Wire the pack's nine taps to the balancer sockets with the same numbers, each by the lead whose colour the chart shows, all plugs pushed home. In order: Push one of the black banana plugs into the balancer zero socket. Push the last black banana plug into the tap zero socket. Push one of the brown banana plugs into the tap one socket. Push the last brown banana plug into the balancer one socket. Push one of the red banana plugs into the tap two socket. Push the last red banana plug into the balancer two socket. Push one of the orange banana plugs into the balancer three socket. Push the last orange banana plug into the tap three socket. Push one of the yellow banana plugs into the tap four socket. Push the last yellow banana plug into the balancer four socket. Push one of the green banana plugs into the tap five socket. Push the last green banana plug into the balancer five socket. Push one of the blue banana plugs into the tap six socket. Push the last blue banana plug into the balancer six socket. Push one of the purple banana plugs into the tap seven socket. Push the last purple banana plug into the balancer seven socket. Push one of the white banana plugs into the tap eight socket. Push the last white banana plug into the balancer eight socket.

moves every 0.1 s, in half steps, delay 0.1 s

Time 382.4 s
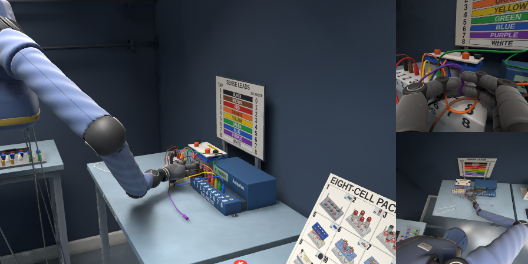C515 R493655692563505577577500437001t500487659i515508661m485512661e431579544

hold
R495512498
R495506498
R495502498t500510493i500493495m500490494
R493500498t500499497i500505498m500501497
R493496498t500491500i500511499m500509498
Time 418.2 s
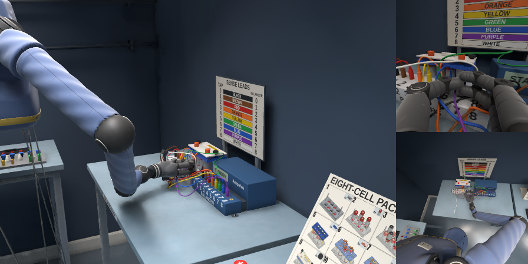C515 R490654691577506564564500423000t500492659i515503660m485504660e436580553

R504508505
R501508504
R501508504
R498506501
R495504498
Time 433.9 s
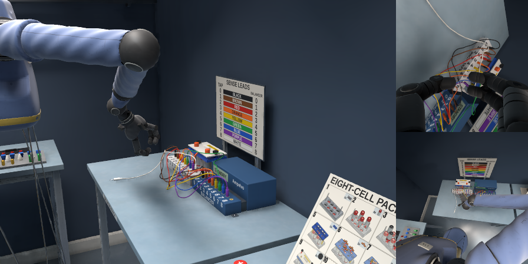C515 R447631684544580540532444577023t500477659i515522660m485522660e459516557

R457494511446424492500e535434611
R457496511449422495500e527444599
R459494515454420495500e522452592
R459498515457418498500e516460579
R459500515461416499500e512466574
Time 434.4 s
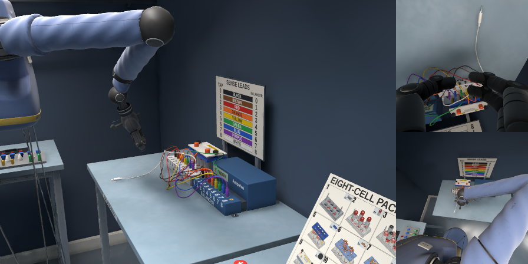C515 R436630686527593526466484593023t500477659i515522660m485522660e468501583

R459504515465416502500e509474567
R459502515469414503500e506478564
R459506515472412506500e505484556
R459508515477412506500e504490552
R460508514479412507500e502494554
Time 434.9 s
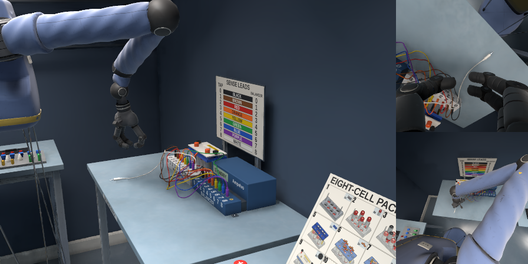C515 R424632690510599511407505536023t500477659i515522660m485522660e471493606

R458512513483412506500e502502552
R459512515486412507500e502504548
R460514514490410508500e500508542
R460518514492410507500e502506542
R458524513496410506500e501514544
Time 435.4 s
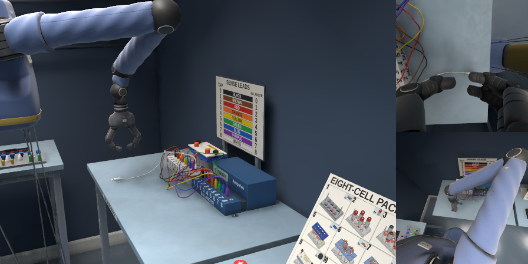C515 R415636693500600502407501464023t500477659i515522660m485522660e471493618

R458528513499410504500e499518545
R460532512501410504500e498524543
R464536511503412501500e500526536
R469538509504414501500e498528535
R473542508504416501500e502554512
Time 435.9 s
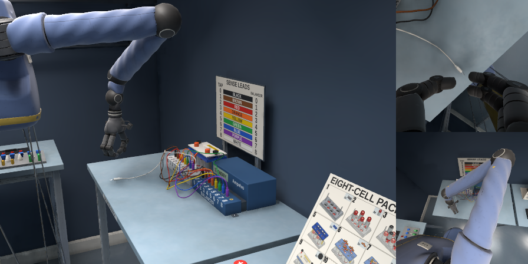C515 R405645696497600499470498405023t500477659i515522660m485522660e470499634

R479544506503420501500
R484548504503434501500e504566494
R491550505502452499500
R494542502502472499500
R494520502502488499500
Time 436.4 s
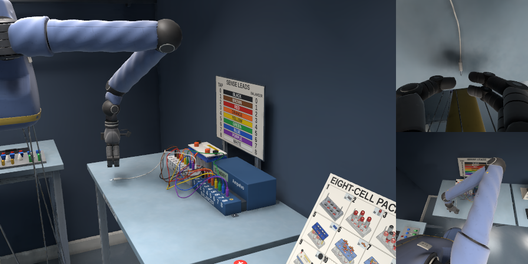C515 R401658697497600499528500404023t500477659i515522660m485522660e470514637

hold
hold
hold
R510510505e503526473
R522526509e503554456
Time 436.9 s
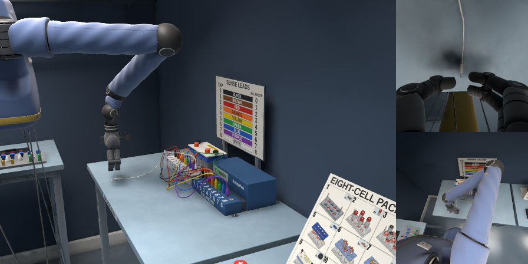C515 R401659697497600499531500405023t500477659i515522660m485522660e470514637

R524540506e502554463
R519542506500500500500e500538481
R508542506e497534492
R501538504
R496530501
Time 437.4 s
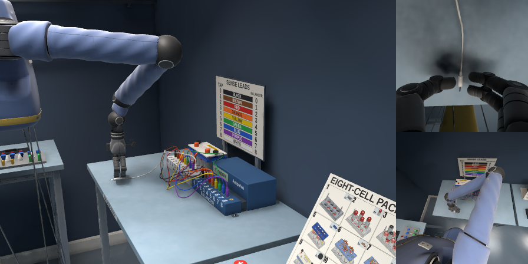C515 R406669698496600499531500405023t500477659i515522660m485522660e470525632

R496520499
R498508501
hold
hold
hold
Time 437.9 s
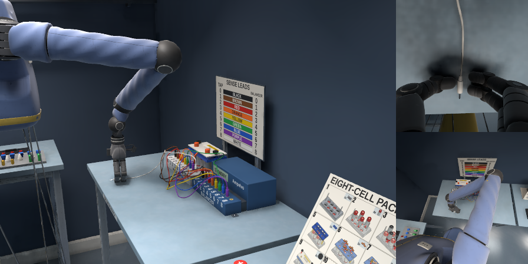C515 R406674698497600499531500405022t500477659i515522660m485522660e470529631

R498496501t500504500i500496501m500495500
R498492501
Rt500504500i500495500m500495500
Rt500504500i500495500m500495500
Ri500495500m500495500
Rt500503500i500495500m500495500
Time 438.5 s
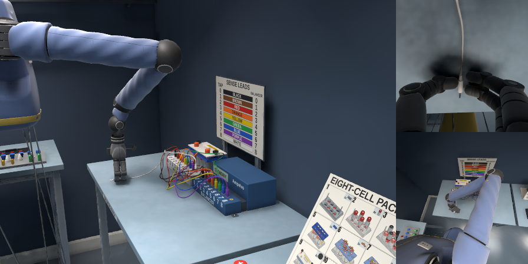C515 R406673698497600499530500405011t500482659i515516660m485515660e470529631

Rt500504500i500495500m500495500
Rt500504500i500495500m500495500
Rt500500499i500495500m500499500
R496498501t500503498i500497498m500497498
Ri500497498m500496498
